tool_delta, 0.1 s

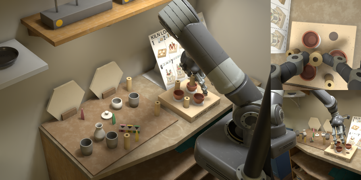R 281 999 1428, 16 92 36, 71 15 -69, 21, tips 0 -23 175, 30 95 176, 0 21 178, -30 95 176. Base. Camera 1163, 0 60 80, 100 -1 0

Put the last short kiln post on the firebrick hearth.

R536529520494503512485t500510497i500500500m500482493r500500500 B500500500
